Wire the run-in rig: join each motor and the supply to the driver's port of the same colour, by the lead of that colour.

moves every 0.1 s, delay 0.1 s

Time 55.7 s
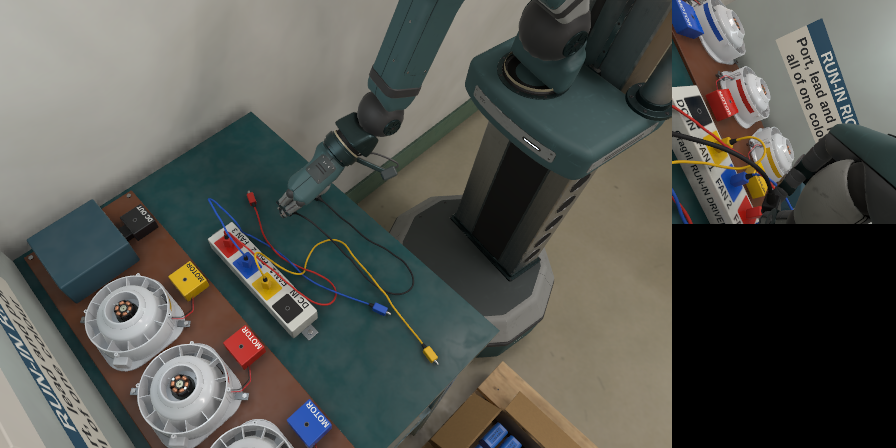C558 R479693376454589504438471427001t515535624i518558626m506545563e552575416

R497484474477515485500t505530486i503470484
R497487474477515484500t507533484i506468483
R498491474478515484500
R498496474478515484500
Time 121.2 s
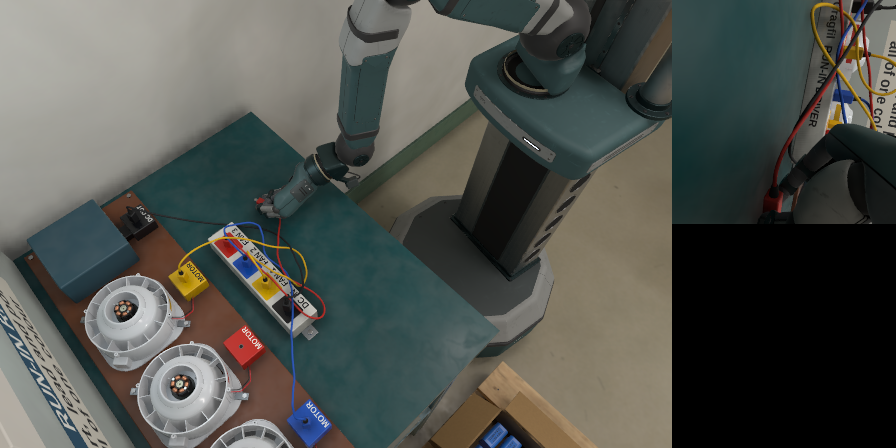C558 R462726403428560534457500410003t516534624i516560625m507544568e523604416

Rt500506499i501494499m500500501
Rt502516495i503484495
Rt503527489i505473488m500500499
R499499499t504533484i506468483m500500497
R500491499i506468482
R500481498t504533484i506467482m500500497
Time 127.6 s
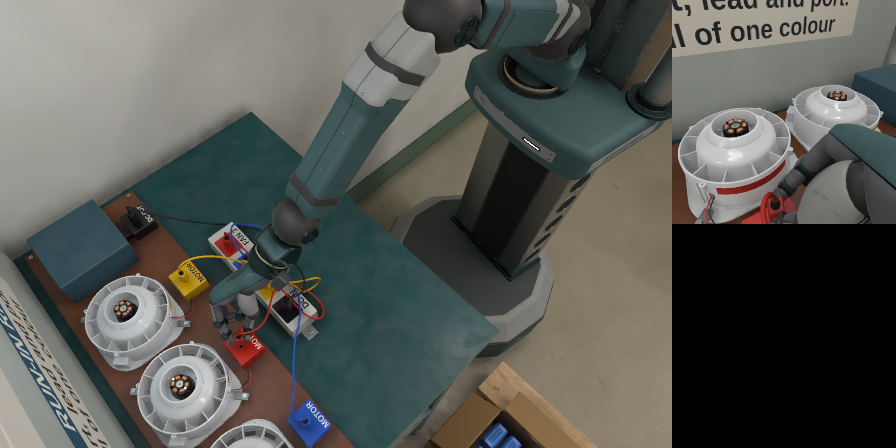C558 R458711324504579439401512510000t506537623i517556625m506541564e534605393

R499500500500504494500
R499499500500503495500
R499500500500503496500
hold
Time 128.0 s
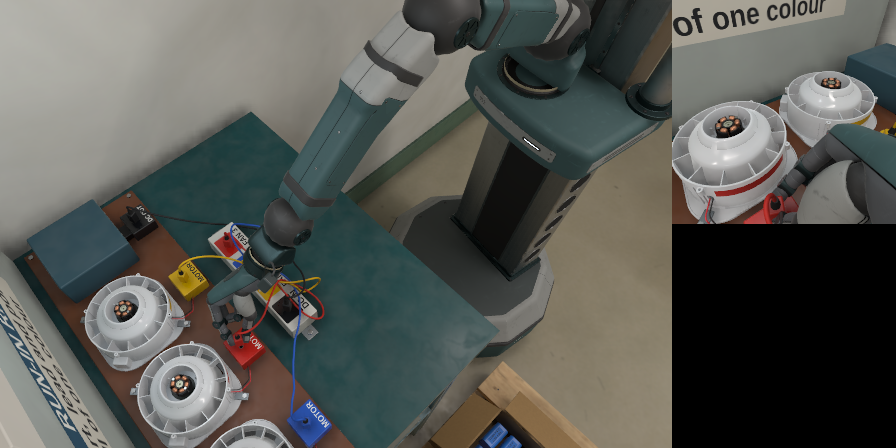C558 R458711323508578438404523517000t506537623i517556625m506541564e534606393

hold
hold
R500501500501500499500
R500502500
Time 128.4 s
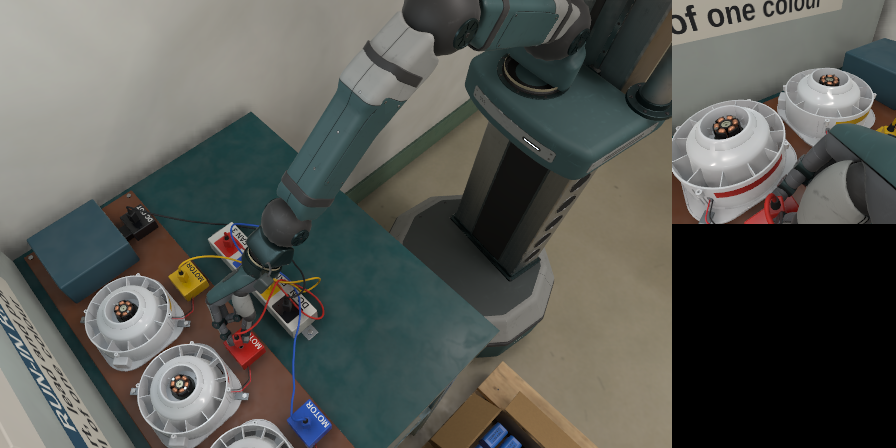C558 R458711323509578438405526519000t506537623i517556625m506541564e534606393

R500502500501500499500
R500503500
R500504500
R500504500
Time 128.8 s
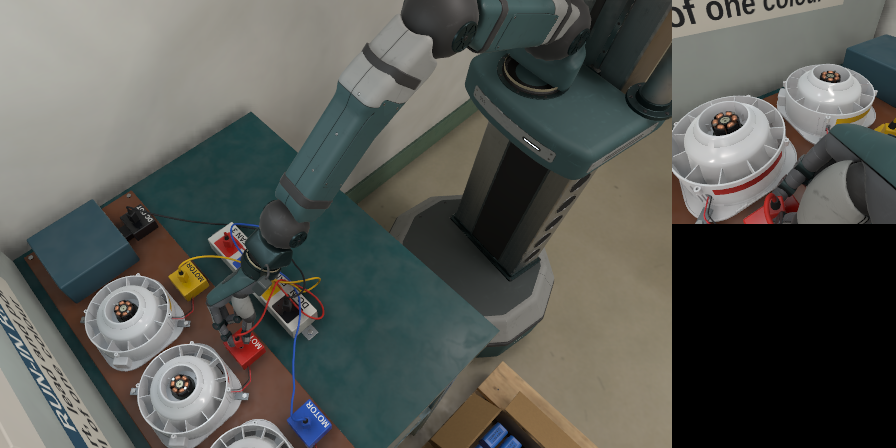C558 R458712323510578439406527519000t506537623i517556625m506541564e534607393

R500504500
R500504500
R500504500
hold
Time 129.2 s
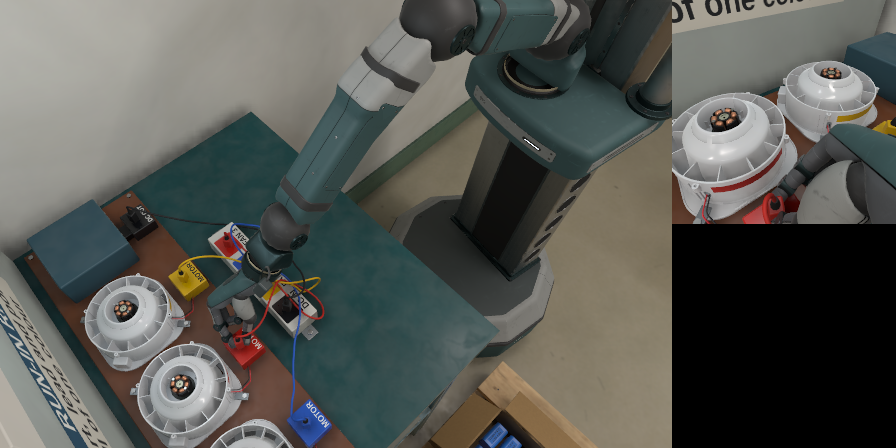C558 R458714323510578439405527519000t506537623i517556625m506541564e533608393

hold
R501505500t510513497i502483493m500503511
R501508500t510519495i502484494m500503508
R502510500t511532487i504473487m501503503
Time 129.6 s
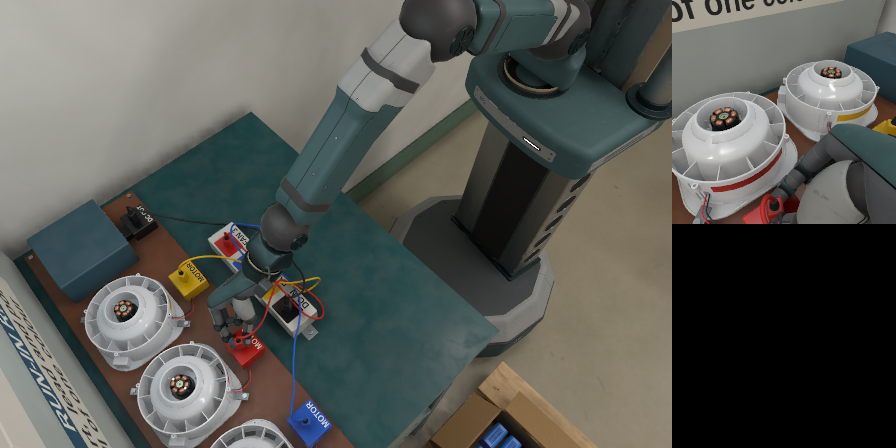C558 R458714323510578439405526519000t507536623i517556625m506541566e533608392

R503511501t511538482i506471484m501500497
R503513500m500500497
R502515500501501498500m500500497
R503517500t512537483i505471484m500500497
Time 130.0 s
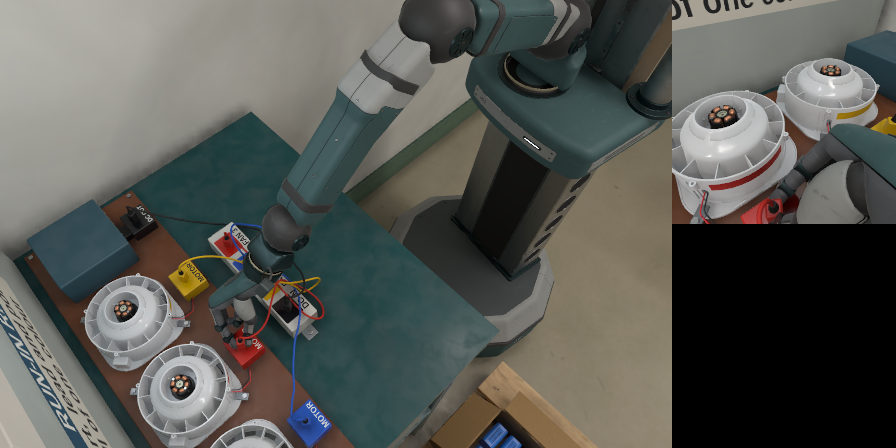C558 R458715323509578438405526519000t506535624i517554624m506543568e533609392

R504518501
Ri505473484m500500497
hold
R503510500501499499500
R502504499m500501499
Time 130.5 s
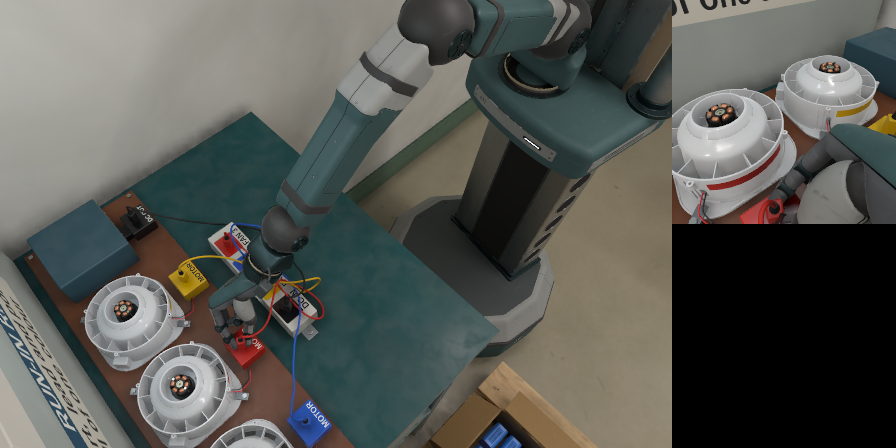C558 R458716323509578438406527520000t505536624i518553624m507544564e532610392

R501503500
R501503500
hold
hold
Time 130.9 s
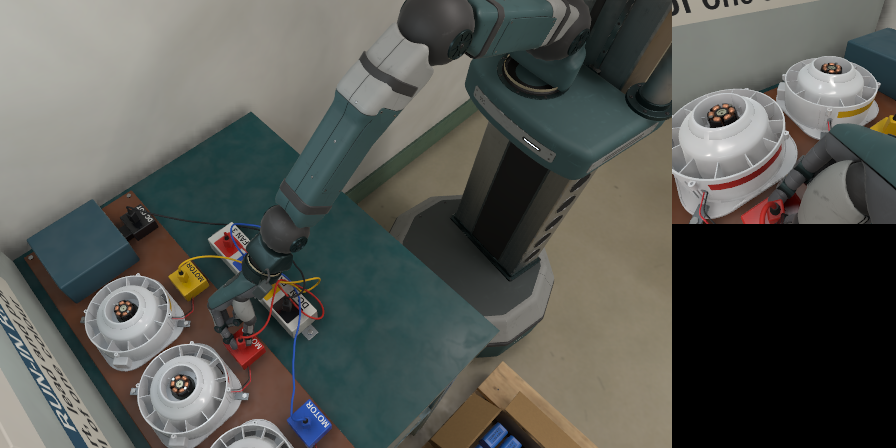C558 R458716323510578439406527519000t503536623i518553624m507544563e533609392

R501502500t515529488i503479489m500501499
R501501500t514522493i502485494
Rt514517496i501490496
R500501500t513513497i500493497
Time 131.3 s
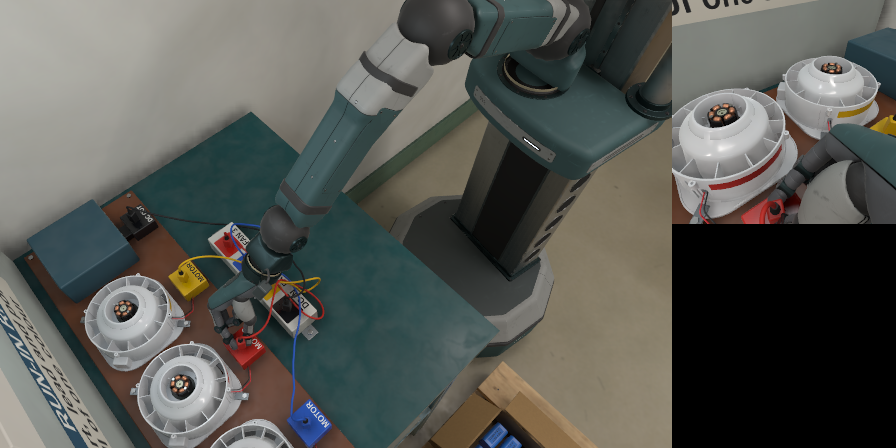C558 R458716323510578439406527519000t504536623i518554624m507545563e533609392

R500501500500500500500t512510498i499494498
Rt511508499i500495498
R501501500501498502500t509507499i500495498m500499501
R501500500502495504500i500495499m500499502
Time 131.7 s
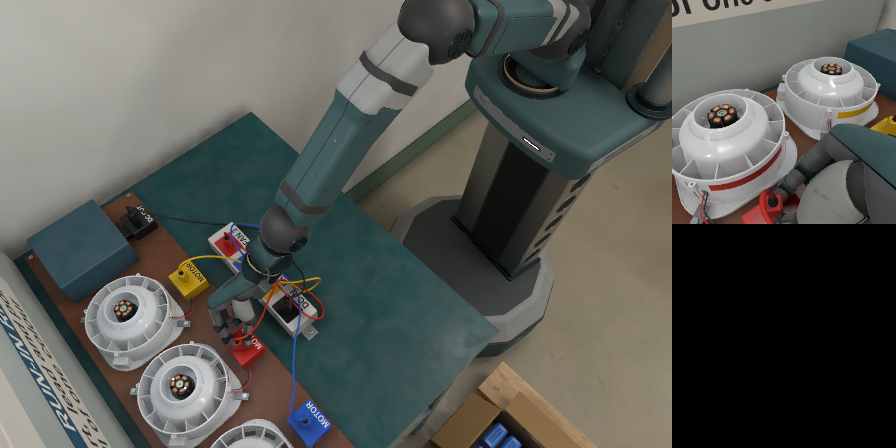C558 R458715323510578439406527519001t507536624i517557625m507545562e533609392

R501499500503492507500i500496499m500499503
R501497500503490509500t507507499m500499503
R501496500504489510500m500500503
R500496499504490510500m500500503
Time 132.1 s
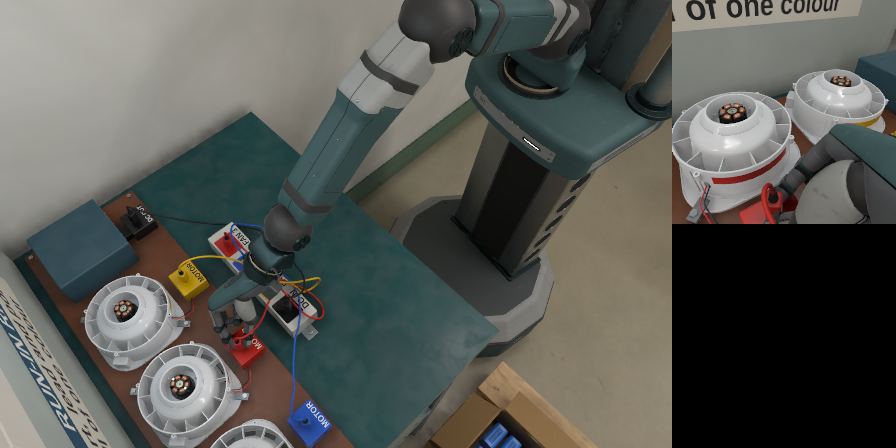C558 R458715323509582443402517509001t511535625i516559626m507544565e533608393

R500496499504491509500t503506499i500495499
R501496500503493508500m500500502
R500496500502495506500
R500497500501497504500t503507498i501494498
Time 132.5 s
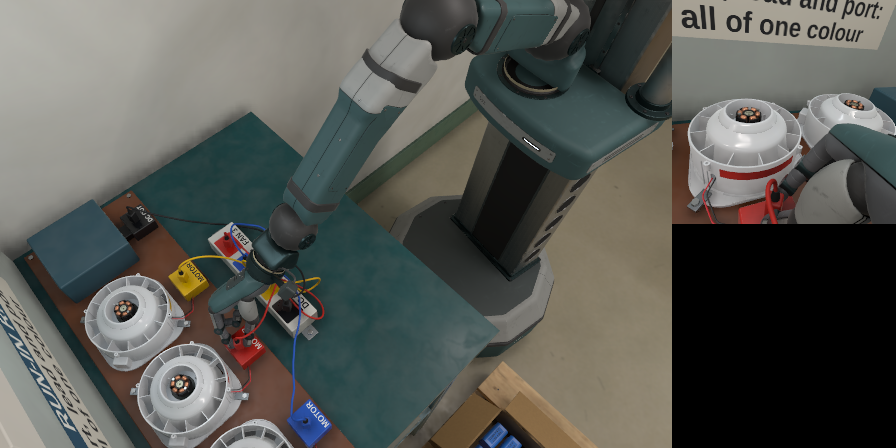C558 R458714324505586449400503496002t513535625i516560626m507544568e534607393

R500498500501498502500
R500499500m500500501
hold
hold
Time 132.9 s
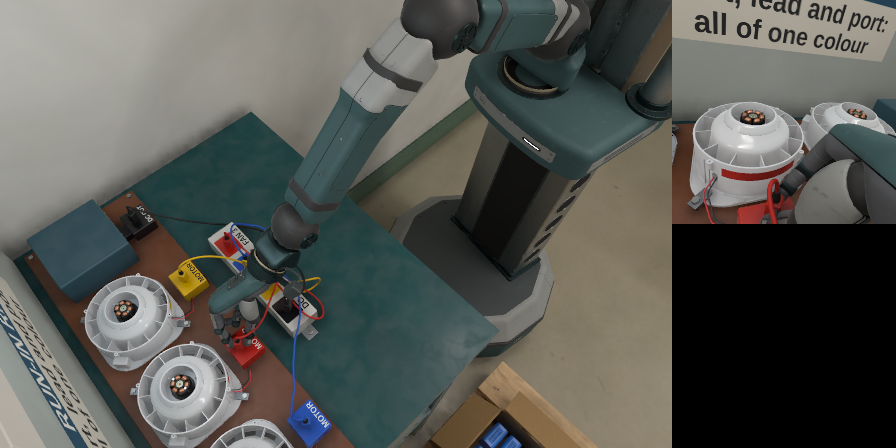C558 R458714323503587450400500492002t513535625i516559626m507544569e534607393

Rt502510498i501491498
Rt503521493i503481493
Rt505532486i506471486m500500498
Rt506538481i507465481m500500497
hold
Rm500500497
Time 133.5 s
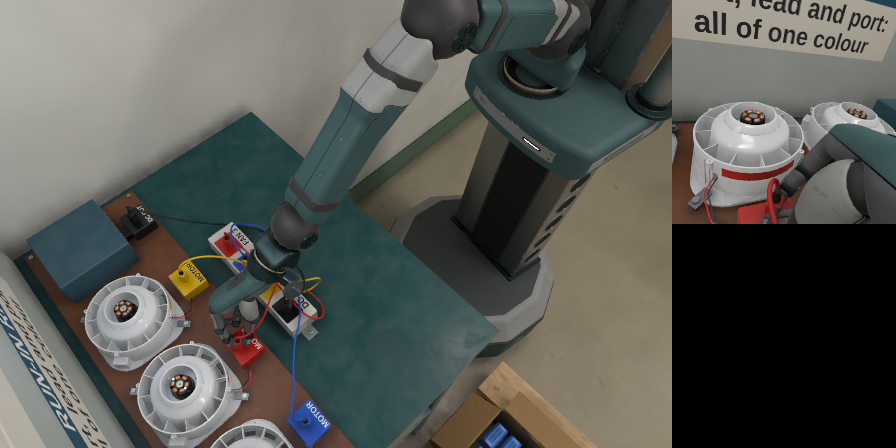C558 R458714323503587450400500493000t513536625i516558626m507544568e534607393

Rm500500497
Rm500500497
hold
Rm500501498
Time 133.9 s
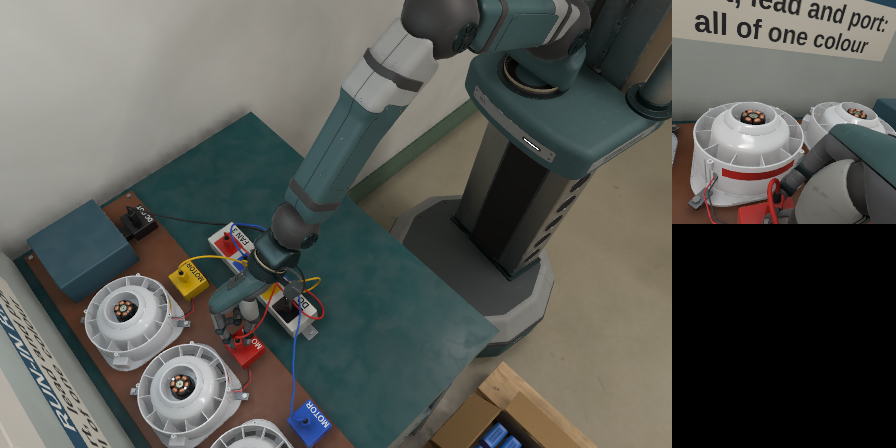C558 R458714323504587450400500493000t512536625i516558626m507544565e534607393

hold
R501502501500501499500
R502505501500501498500
R502508501500501497500
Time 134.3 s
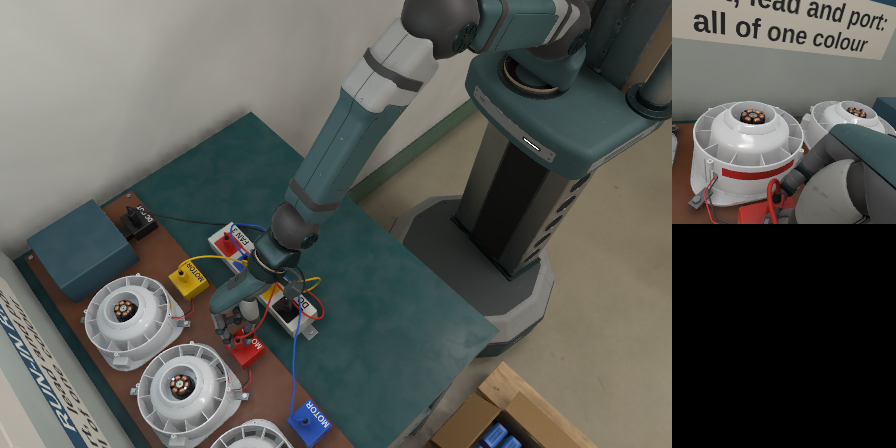C558 R459714324504586450400501493000t512537625i516558626m507545563e534607393

R502510501501502497500
R502510501501501497500
hold
hold
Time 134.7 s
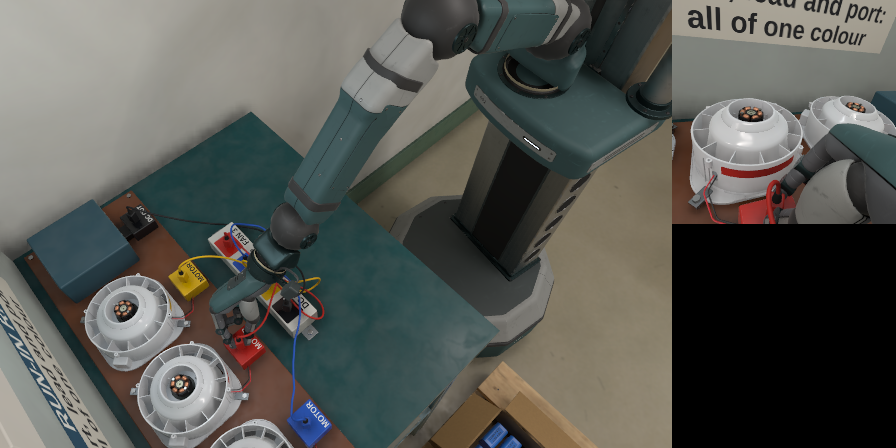C558 R459714324505586450400503495000t511537624i517558626m507545563e534607392

R502511501501501498500
R502513501501501497500
hold
hold
R503514501501500498500
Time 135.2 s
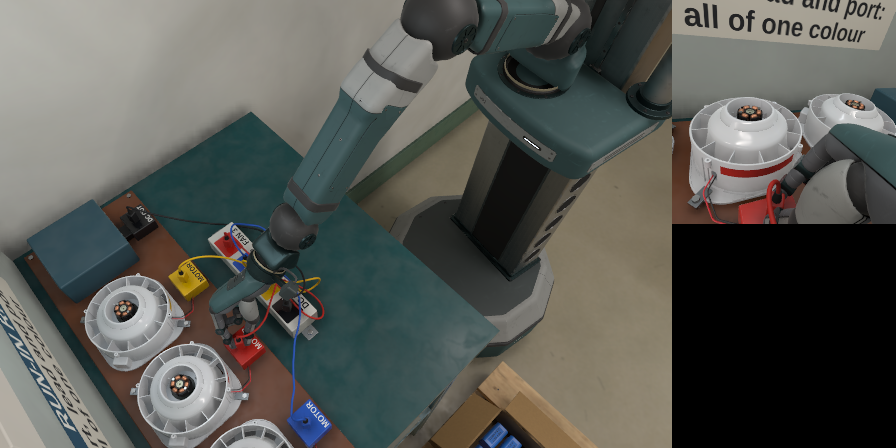C558 R459715324506586449400504496000t511537624i517558626m507545563e533608392

R503515501
R503515501501500497500
hold
hold
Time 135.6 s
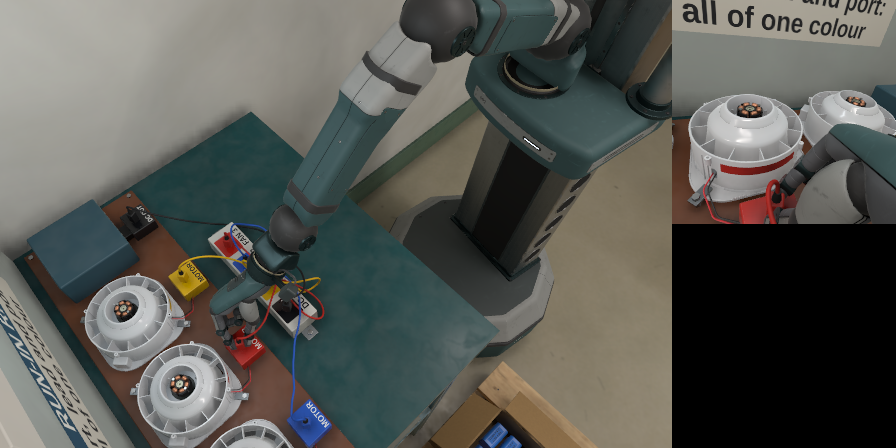C558 R459716324506586449400505497000t511537624i517558626m507545563e533608392

R502507501
R501503500
R501503500501500499500
hold
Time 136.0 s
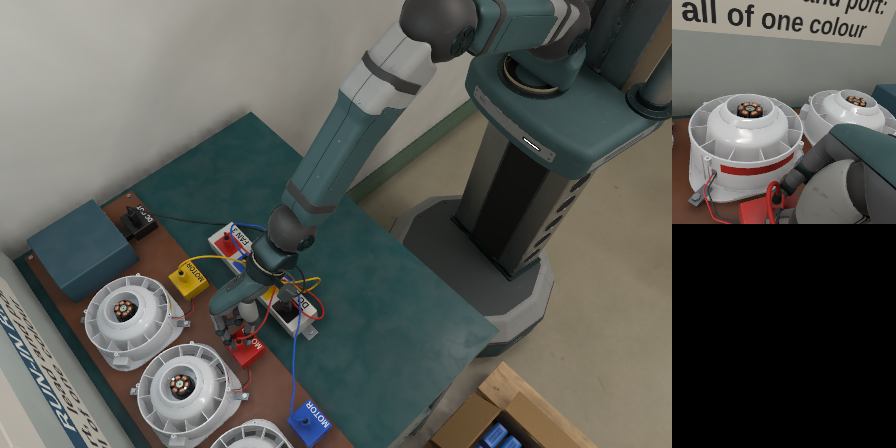C558 R459715323507586450400506497000t511537624i517558626m507545563e533608392

hold
R501502500t504519493i502481492
R500500500t501500500i500499500
Rt501498500i501502500
Rt501497500i501504500
Rt502490499i500509499m500500502
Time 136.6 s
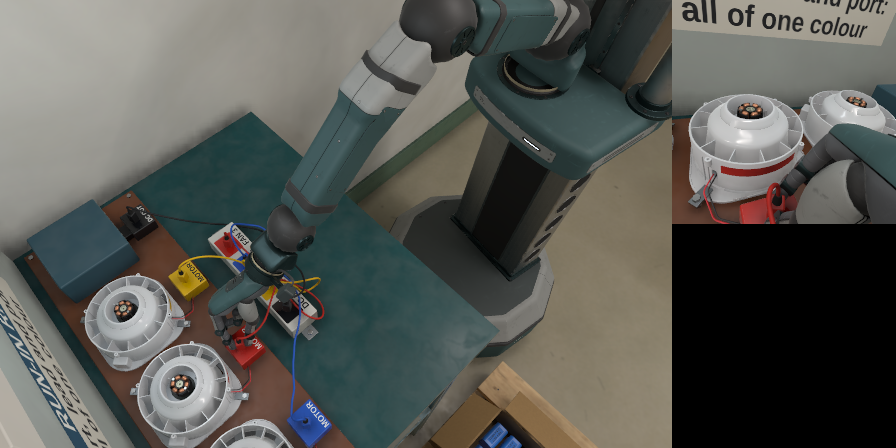C558 R459715323507586450400507497003t510535625i516560626m507545563e533608392

R500498500t504477499i499522498m500501504
R500490504t504480500i499518499m500498507
R499480509500501500500t503485500i499511500m499498508
R499468514500502500500t502492500i499502501m499499507
